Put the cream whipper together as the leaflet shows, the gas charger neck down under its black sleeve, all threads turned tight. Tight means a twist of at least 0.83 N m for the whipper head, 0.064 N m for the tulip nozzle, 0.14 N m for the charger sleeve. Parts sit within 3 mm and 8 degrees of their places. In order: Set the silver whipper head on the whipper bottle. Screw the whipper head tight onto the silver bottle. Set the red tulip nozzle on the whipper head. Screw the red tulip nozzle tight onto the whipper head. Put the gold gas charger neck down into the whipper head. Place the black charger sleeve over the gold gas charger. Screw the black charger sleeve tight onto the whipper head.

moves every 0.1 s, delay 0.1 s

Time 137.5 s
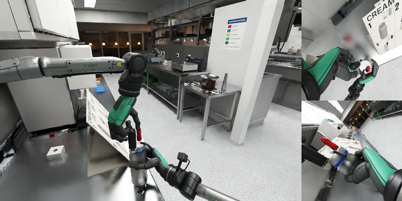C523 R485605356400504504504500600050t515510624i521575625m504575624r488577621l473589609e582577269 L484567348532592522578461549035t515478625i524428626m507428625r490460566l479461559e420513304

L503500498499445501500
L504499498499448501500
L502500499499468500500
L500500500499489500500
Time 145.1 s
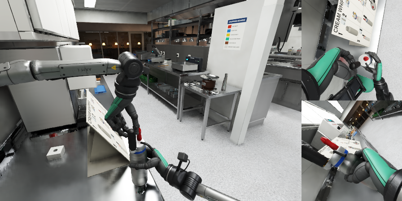C523 R485605356400504504504500600050t515510625i521575625m504575625r488578621l473589609e582577269 L485568348532593482581463454022t516472624i524435625m506434625r490460559l479460553e415516303

L503500502500558499500t500479493
L504500501500557499500t500480493r500499499l500499499
L504500500500557499500t500484495i499506498m500508497e492508498
L504500499501557499500t500487497i499505499m500507498r500499499e495506499
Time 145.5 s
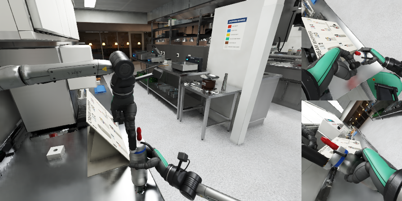C523 R485605356400504504504500600050t515510625i521575625m504575625r488578621l473589609e582577269 L485568349506593464518463409022t515471624i524435625m506434625r490459557l478459551e410519302

L504500499501557499500t500486496m500508498r499499499e496507500
L503500498500554499500t500489497i499504499m500506498e499508502
L502500499500534500500t500490497
L501500499500512500500r500499500
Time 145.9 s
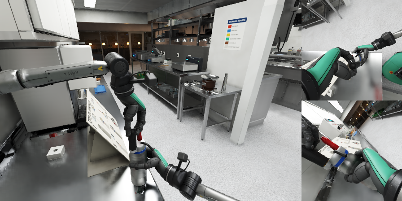C523 R485605356400504504504500600050t515510625i521575625m504575625r488578621l473589609e582578269 L485568349475593473440463430022t516472624i524434625m506434625r490458556l478458551e410522302

L500500499t498487496i499506499m500506498
Lt499483495i499507498m500508497
Lt499486496m500507498
L500500500499496500500t500495499i500502499m500502499
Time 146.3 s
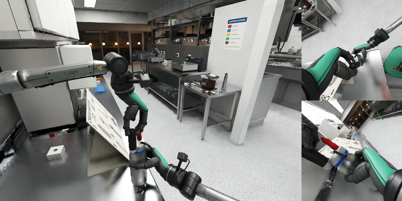C523 R485605356400504504504500600050t515510625i521575625m504575625r488578621l473589609e582578269 L485568348473593474436463432022t516472624i524434625m506434625r490457556l478458551e409522302

L500500500499490500500t500501500i500499500m500499500
L499500501499477500500t500502500i500498500m500498500
L498500501500464500500t500502500i500497500m500498500
L497500501500458500500t501502500i500497500m500497500
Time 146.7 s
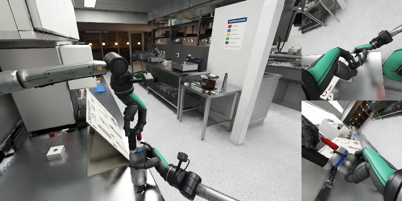C523 R485605356400504504504500600050t515510625i521575625m504575625r488578621l473589609e582577269 L485568348482593468456463419026t516474624i524433625m506433625r490457556l478458551e409522301

L497500501500457500500t500503500i500497500m500497500e502493499
L497500500500458501500t500503500r500501501l500501501
L497500500499460501500i500498500m500498500r500500503
L499500500499475501500t499502500r500501504l501502505
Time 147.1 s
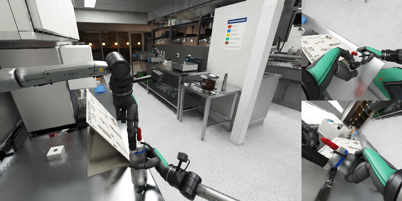C523 R485605356400504504504500600050t515510624i521575625m504575625r488578621l473589609e582577269 L485568348505593464513464408032t516477624i524430625m506430625r490457557l478459551e410519301

L500499500500491500500r500503505l501501504
L500499500500499500500r500502506l501502504
Ll500500504
Lt499498501i500501501m500501501r500500504l500500504
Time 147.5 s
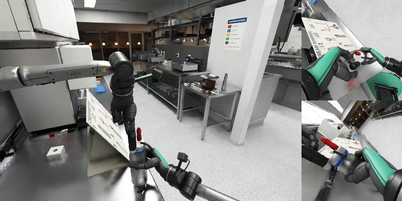C523 R485605356400504504504500600050t515510624i521575625m504575625r488578621l473589609e582577269 L485568348510593465527463411034t516478624i524429625m506429625r490460563l479461556e411519302

Lt499496501i500507501m500504501
L501499500500501500500t500495500i500504500
L501499500500502500500t500493500i500506500m500505500
L500499500500503500500t500497500i500502500
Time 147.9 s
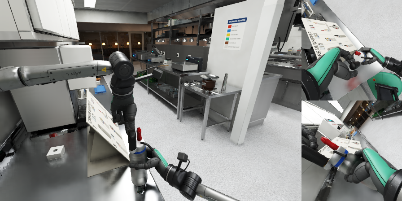C523 R485605356400504504504500600050t515510624i521575625m504575625r488578621l473589609e582577269 L485568348510593465526463411027t515475625i524433626m506432626r490460566l478461560e411519302

L500500500500505500500t501490498i499506499m500504499r500500499l501500499
L500500500500508500500t502479493i498511496m500508496r500500497l501500497
L501500500500513500500t502474490i498513495m500511495e499499499
L501500500500517500500t501478492i499512496m500510496r500500497
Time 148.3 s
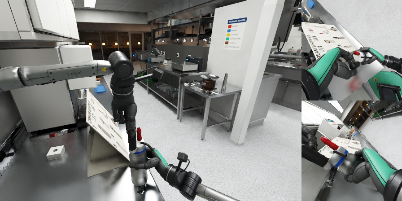C523 R485605356400504504504500600050t515510624i521575625m504575625r488578621l473589609e582577269 L485568349507593464519463409022t516472625i524435626m506434625r490460565l479461559e410519302

L502500500500519500500i499513497m500511496r500500497l501500498
L502500500500519500500l501499498
L502500500500519499500r500500497l501499498
L502500499500519499500t497479493m500509496r500500497l500500498
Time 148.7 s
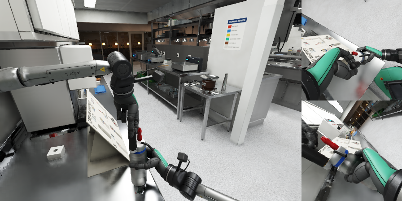C523 R485605356400504504504500600050t515510625i521575625m504575625r488578621l473589609e582578269 L485568349496593464494464407021t518471624i525435626m506435625r490460561l479460555e410520302

L502500499499519499500t495481494i498512496m500507497l500500498
L502500499499520500500t494482495i498511497m501506498r500499497l500500498
L502500499500520500500t493484495i498510497m501505498l500499498
L502500499500519499500t492484495e500500500
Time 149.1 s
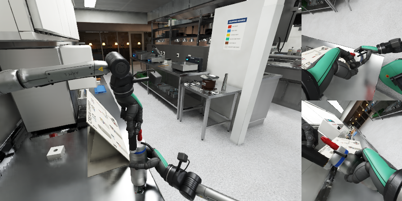C523 R485605356400504504504500600050t515510625i521575625m504575625r488578621l473589609e582578269 L485568349485593466468463413020t520471624i525435626m505436625r490460558l479460553e409522302

L502500499499519499500t491486495i498509497m501504498r500499499l500499499
L501500499499519500500t490486496l500499499
L501500498499519499500t490487496m502504499r499499499
L502500498499518499500t489485495m502505499r499499499
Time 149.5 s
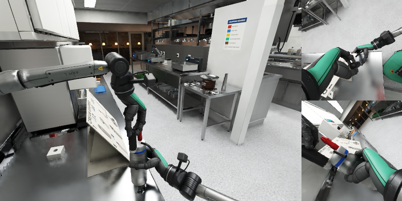C523 R485605356400504504504500600050t516510624i521575625m504575625r488578621l473589609e582578269 L485568349475593472443462427020t521471624i524435625m504436624r490459557l478459551e409522302

L501500499500512500500
hold
hold
R500500500500500500500 L500500500500500500500
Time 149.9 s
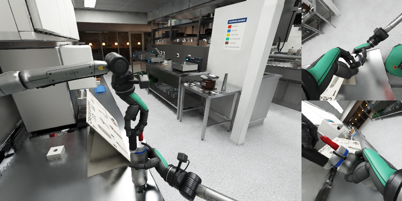C523 R485605356400504505505500600049t516511624i521575625m504575625r488577621l473589609e582578269 L485568349471593476434463435020t522470624i524435625m505436625r490458556l478458551e410523302

hold
Rt499513499
hold
hold
Lt494491498i499506499m501503499r500499500
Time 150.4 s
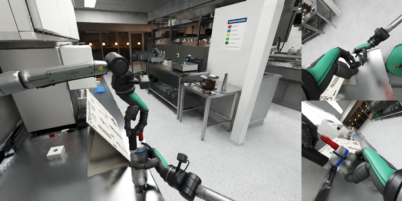C523 R485605356400504505505500600049t516511624i521575625m504575625r488577621l473589609e582579268 L485568349471593477434463434020t521470624i524435625m505436625r490458556l478458551e410523302

Lt498498500i500501500m500501500r500499500
Lt500501500i500499500m500499500r500501500
Lt499502500i500499500m500498500r500501500
Lt499502500i500498500m500497500
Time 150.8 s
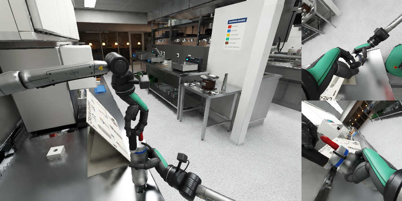C523 R485605356400504505505500600048t516512624i521575625m504575625r488577621l473589609e582579269 L485568349471593477434463435022t523472625i524433626m504436625r490458556l478458551e410523302

Lt499502500i500498500m500496500
Rt498512499m500494499l501500500 Lt498507500i500494500m500493500r500501502l500501501
Lt496507500i500494500m501493500r500501506l501503503
Lt495506500l501502505
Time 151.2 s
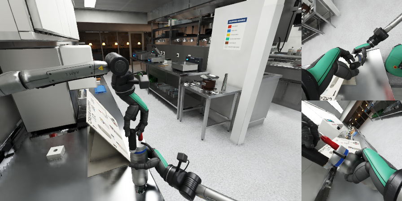C523 R485605356400504505505500600048t516512624i521575625m504575625r488577621l473589609e582578269 L485568349471593476434463435032t521476625i524429626m504430625r490459557l478459551e410523302

Lt495502500
Lm501497501r500500502l500500502
Lm502497501r500500502l500500502
Lr500500502
Lr500500502
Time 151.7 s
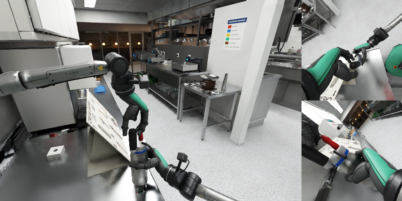C523 R485605356400504505505500600048t516512624i521575625m504575625r488577621l473590609e582578269 L485568349471593476434463435038t515480625i524426626m507427625r490459564l478461557e410523302

Lm500497500r500500502l500500502
Lr500500502
hold
Rt498508500i500495499m500496499l499500500 L500495500l501500501
Rt500502500i500499500m500499500r500499500l499500500 L500483499
Rt500499500i500501500m500501500r500501500l500501500 L499472497m499500500
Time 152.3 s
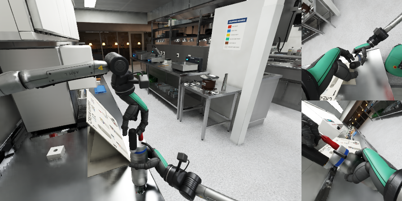C523 R485605356400504504505500600049t516511624i521575625m504575625r488577621l473589609e582578269 L485566349471593476434463435039t515480625i524426626m507424625r490459566l479461559e410522302

Rt500499500i500502500m500502500r500502500l500502499 L497471489m499501500
Rt500499500i500502500m500502500r500503500l500503499 L494475481m500502500
Rt500499500i500503500m500503500r500503500l500503499 L492479477
Rt500494500i500510500m500509500r500508500l500506498 L492483477m500501500
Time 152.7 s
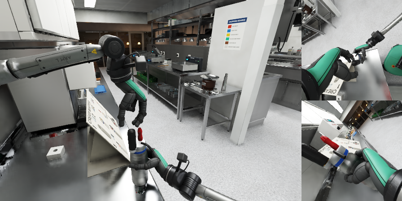C523 R485605356400504505505500600053t516509624i521578625m504577625r488579621l473592608e582578269 L483555343471593477434463435039t515480625i524426626m506426625r490459566l479461559e407520299

Rt499488500i500517500m500515500r500513500l500509496 L493486479
Rt499485500i500518500m500518500r500515500l499511495 L494489483
Rt500484499i500515500m500518500r500514500l499508496 L497494491
Ri500509500m500515500r500512500l499505497
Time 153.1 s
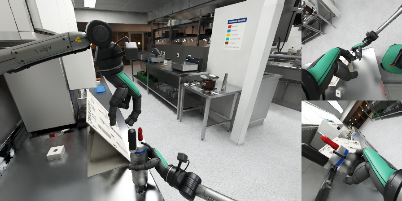C523 R485605356400504505505500600085t515496624i521596625m504594625r488594622l472601604e582578269 L480549335472593477434463435039t515480625i524426626m506426625r490459566l479461559e404519297

Rt500495499i500505500r500508500 L500500500
R504499500i500504499r500506500
R516499499r500504500
R528499498
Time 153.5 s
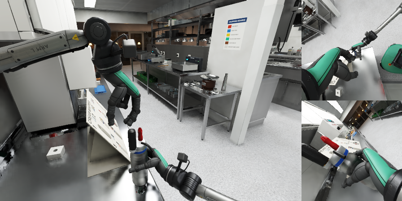C523 R486605356400504505505500600096t515488623i521603625m504606625r488604622l472602603e582578269 L480549335472593476434463435039t515480625i524426626m506426625r490459566l479461559e404519296

R535499498
R538498498
R538498498
R536498499
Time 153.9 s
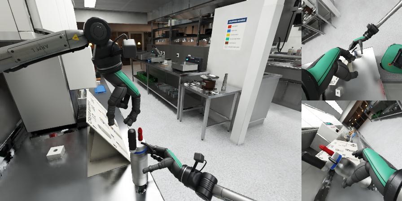C523 R502605355400504505505500600096t515488623i521606624m504606625r488607622l472602604e594572265 L480549335471593476434463435039t515480625i524426626m506426625r490459566l479461559e404519297

R530498499
R522499499
R511499499
hold
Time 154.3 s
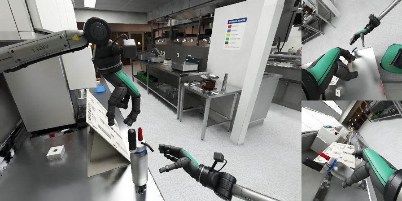C523 R513604355400504505505500600096t515488623i521606624m504606625r488607622l472602604e598569264 L480549335471593476434463435039t515480625i524426626m506426625r490459566l479461559e404519297

hold
hold
hold
hold
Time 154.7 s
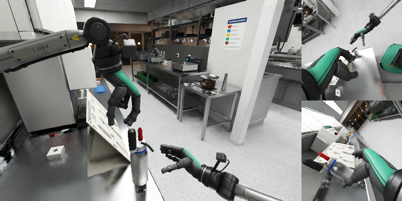C523 R514604355400504505505500600096t515488623i521606624m504606625r488607622l472602604e599569263 L480549335471593476434463435039t515480625i524426626m506426625r490459566l479461559e404519297

hold
hold
hold
hold
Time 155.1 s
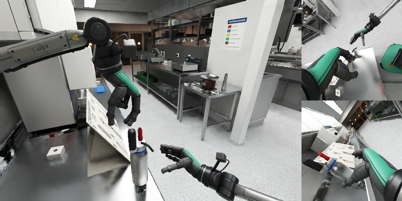C523 R514604355400504505505500600096t515488623i521606624m504606625r488607622l472602604e599569264 L480549335471593476434463435039t515480625i524426626m506426625r490459566l479461559e404519297

done
